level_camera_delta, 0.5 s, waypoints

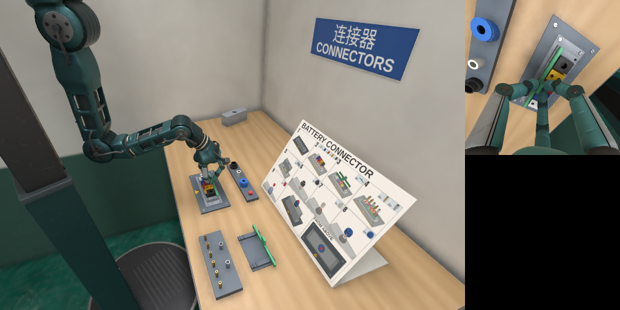R -96 573 684, 2 100 0, -94 2 -34, 7, tips 0 -16 152, 9 5 152, -7 4 153. Base. Camera 1432, -1 56 83, 100 2 0

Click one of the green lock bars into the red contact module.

R500499500500500500522t500530483i468481473m531482472 B500500499
